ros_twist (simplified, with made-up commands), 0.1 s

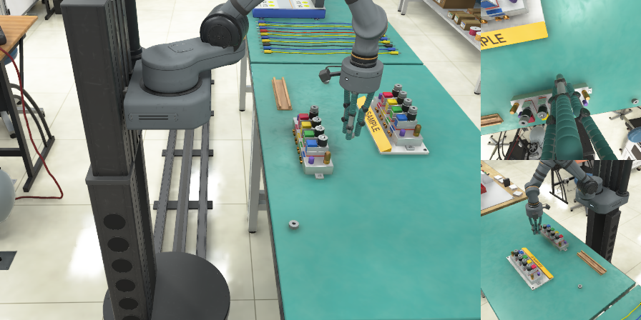R 531 -10 84, 1 0 -100, 54 -84 1, 21. Base. Camera 165 -1079 759, 5 81 -58, 100 -5 3

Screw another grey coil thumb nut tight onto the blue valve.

twist: {linear: {x: -0.089, y: -0.029, z: 0.067}, angular: {x: 0.07, y: 0.03, z: 1.61}}
gripper: {position: 0.016}
cmd_vel: {linear: {x: 0.000, y: 0.000}, angular: {z: 0.00}}
